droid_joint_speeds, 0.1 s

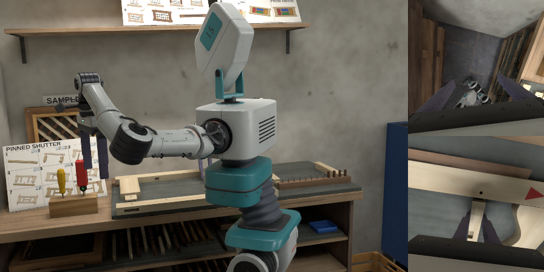R joints 95 73 -112 87 -74 80 61, 399 -431 40, -17 20 -97, -76 -65 0, 32. L joints 147 81 -115 110 -71 116 -86, 330 420 306, 0 0 -100, 88 -47 0, 128. Torso joints 333. Base. Camera -506 1307 620, 46 -87 -19, -89 -46 -4

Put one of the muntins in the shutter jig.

[0.00, -0.06, 0.02, -0.15, 0.03, 0.05, -0.09, 1.00, 0.00, 0.00, 0.00, 0.00, 0.00, 0.00, 0.00, 0.00, 0.000, 0.000, 0.000, 0.00]
